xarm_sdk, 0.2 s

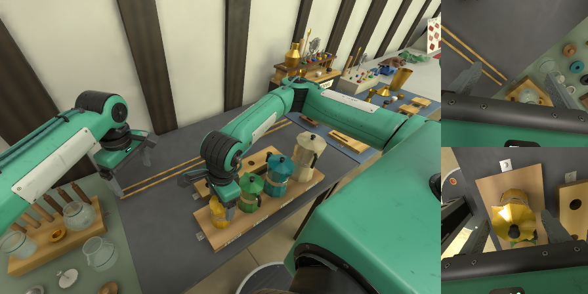R 366 144 119, 0 0 -100, 100 -6 0, 83. L 526 324 198, -1 0 -100, -57 82 1, 102. Base. Camera 109 314 619, 62 -40 -68, -55 -84 0
right.set_servo_cartesian([365.6, 144.1, 118.8, -179.8, -0.1, 86.8])
right.set_gripper_position(641)
left.set_servo_cartesian([525.9, 324.5, 197.7, 179.5, -0.5, -145.3])
left.set_gripper_position(789)
base.move(0.0, 0.0, 0.0)

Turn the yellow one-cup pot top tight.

right.set_servo_cartesian([365.2, 144.2, 118.8, -180.0, -0.4, 87.3])
base.move(0.1, -0.1, 0.0)
